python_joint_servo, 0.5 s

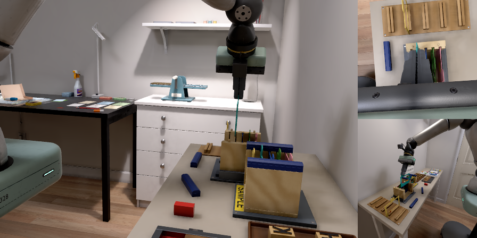R joints -24 30 -5 89 38 56 91, 558 311 201, 0 50 -86, 100 -1 0, 0. Torso joints 488. Base. Camera 571 -494 286, -20 96 -19, 98 21 3
arm.servo_j([-0.427, 0.515, -0.084, 1.551, 0.657, 0.982, 1.588])
arm.gripper.move(0.000)
torso.move(0.488)
base.move(0.000, 0.000, 0.000)

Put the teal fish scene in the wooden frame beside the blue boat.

arm.servo_j([-0.423, 0.527, -0.080, 1.571, 0.662, 0.951, 1.566])
